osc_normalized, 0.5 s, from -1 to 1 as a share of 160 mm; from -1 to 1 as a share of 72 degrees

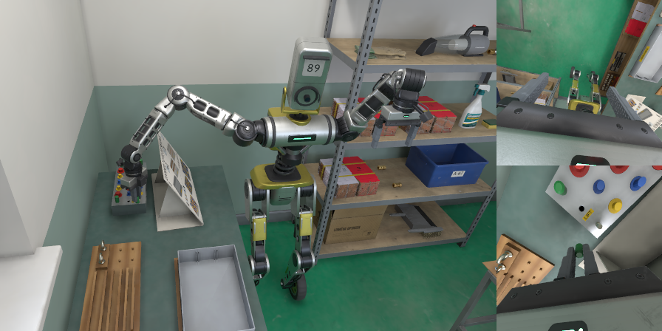R 65 -665 116, 1 0 -100, -81 59 -1, 15. L 437 161 546, 0 0 -100, 0 -100 0, 110. Base. Camera 1326 -537 1109, -80 21 -56, 21 97 7

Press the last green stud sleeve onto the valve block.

[-0.309, 0.034, 0.001, 0.004, 0.004, -0.115, 1.00, 0.000, 0.000, 0.000, 0.000, 0.000, 0.000, -1.00, 0.000, 0.000, 0.000]
